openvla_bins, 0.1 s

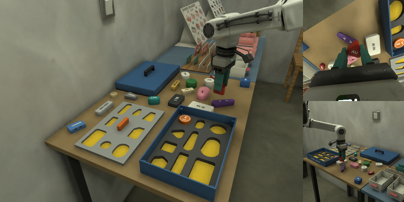R 271 -63 819, 5 85 52, -66 42 -62, 40. Base. Camera 488, -5 -85 -52

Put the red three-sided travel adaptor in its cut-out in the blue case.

111 137 114 129 134 132 81 128 128 128
